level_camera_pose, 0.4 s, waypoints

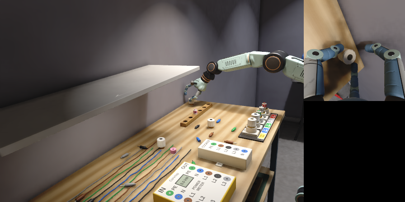R 215 460 1475, -58 76 28, 3 -32 95, 53, tips 0 -35 147, 29 17 147, -30 17 147. Base. Camera 514, -3 30 95, 100 9 0
R554615619442576528503468595053t500500500i500500500m500500500 B500500500

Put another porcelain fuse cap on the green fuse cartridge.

R554615619442576528503468595041t500507500i496497500m505497500
